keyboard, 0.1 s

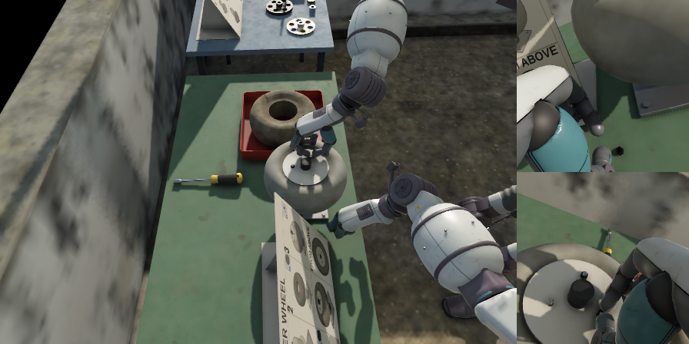R 113 869 715, -1 99 -16, -98 2 18, 0, tips 25 46 133, 27 70 135, 9 55 84. L 214 1009 548, -3 99 13, 97 0 24, 6, tips 24 -39 133, 26 -77 136, 8 -54 93. Base. Camera 1043, -4 80 60, 100 4 0

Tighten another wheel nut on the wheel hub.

R> d1 e11
